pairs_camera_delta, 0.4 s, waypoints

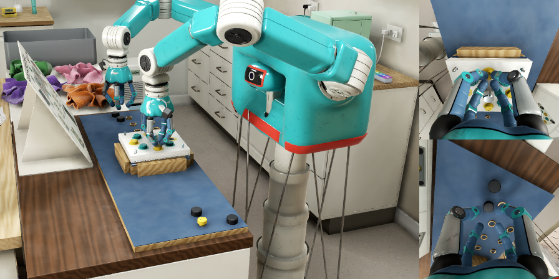R -286 -115 1759, -1 92 39, 100 2 -2, 34, tips 0 -24 123, 24 0 123, 0 24 123, -24 0 123. L -136 1 1440, -2 92 39, -42 35 -84, 11, tips 0 13 122, 11 0 122, 0 -12 122, -11 0 122. Base. Camera 656, 3 -92 -39

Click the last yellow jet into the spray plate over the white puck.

R: position x=+0 y=-1 z=+0 rotation rx=+0.0 ry=+0.0 rz=+0.1 thumb thumb_x=+0 thumb_y=+0 thumb_z=+0 index index_x=+0 index_y=+0 index_z=+0 middle middle_x=+0 middle_y=+0 middle_z=+0 ring ring_x=+0 ring_y=+0 ring_z=+0 | L: position x=+26 y=+12 z=-60 grip=+23 thumb thumb_x=+0 thumb_y=+12 thumb_z=+0 index index_x=+12 index_y=+0 index_z=+0 middle middle_x=+0 middle_y=-13 middle_z=+1 ring ring_x=-13 ring_y=+0 ring_z=+0 | base forward=+0 left=+0 turn_left=+0.0
